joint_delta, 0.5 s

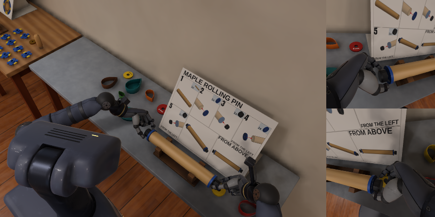R joints 38 49 -41 107 80 -71 66, 476 -130 859, -40 70 -59, 83 1 -56, 29, tips 15 16 125, 16 77 125, 7 44 68, -10 40 60, -22 40 54. L joints 6 56 -10 116 77 -58 44, 466 224 859, -14 -71 -69, -98 -1 20, 29, tips 15 -16 124, 14 -77 126, 7 -44 68, -10 -41 60, -22 -40 55. Torso joints 636. Base. Camera 19 -274 1795, 48 44 -76, 68 -73 0

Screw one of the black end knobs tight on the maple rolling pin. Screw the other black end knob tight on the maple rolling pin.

R251580579676135880479500t500499500i500500500m500500505r500500505l500499504 L811403302220641102668499t499499500i501500500m500500505r500501505l500500503 B500500500
